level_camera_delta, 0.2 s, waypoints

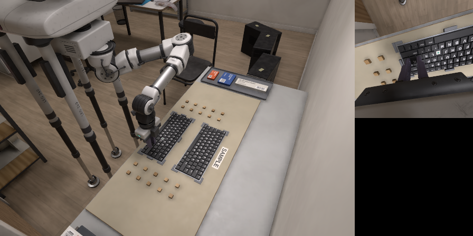R -152 751 596, 0 100 -1, 54 1 84, 16. Base. Camera 807, -4 71 70, 100 5 0

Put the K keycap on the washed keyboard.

R530510540501507500498
